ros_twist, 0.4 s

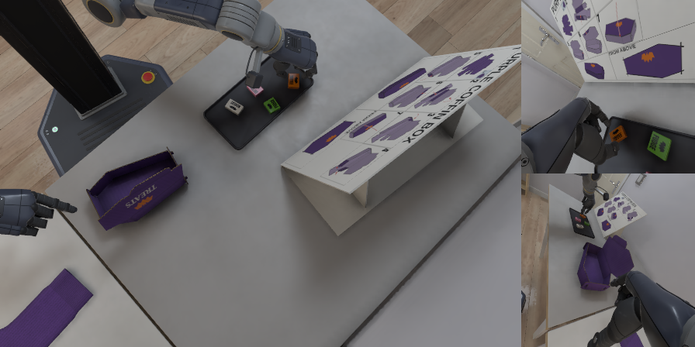R 414 -142 103, 5 8 -100, 51 85 9, 71, tips 15 -12 123, 15 105 124, 6 43 74, -10 40 66, -22 39 59. L 410 435 35, -6 4 -100, -55 -83 0, 17, tips 15 -24 124, 15 -69 125, 6 -44 74, -9 -41 66, -21 -39 60. Base. Camera 758 126 916, -22 14 -97, 54 84 0

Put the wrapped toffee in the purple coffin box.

right_twist: {linear: {x: 0.000, y: 0.000, z: 0.000}, angular: {x: 0.00, y: 0.00, z: 0.00}}
right_gripper: {position: 0.071}
right_thumb: {thumb_x: 0.000, thumb_y: 0.000, thumb_z: 0.000}
right_index: {index_x: 0.000, index_y: 0.000, index_z: 0.000}
right_middle: {middle_x: 0.000, middle_y: 0.000, middle_z: 0.000}
right_ring: {ring_x: 0.000, ring_y: 0.000, ring_z: 0.000}
right_little: {little_x: 0.000, little_y: 0.000, little_z: 0.000}
left_twist: {linear: {x: -0.001, y: 0.000, z: -0.042}, angular: {x: 0.00, y: 0.00, z: 0.03}}
left_gripper: {position: 0.018}
left_thumb: {thumb_x: 0.000, thumb_y: 0.000, thumb_z: 0.000}
left_index: {index_x: 0.000, index_y: 0.000, index_z: 0.000}
left_middle: {middle_x: 0.000, middle_y: 0.000, middle_z: 0.000}
left_ring: {ring_x: 0.000, ring_y: 0.000, ring_z: 0.000}
left_little: {little_x: 0.000, little_y: 0.000, little_z: 0.000}
cmd_vel: {linear: {x: 0.000, y: 0.000}, angular: {z: 0.000}}
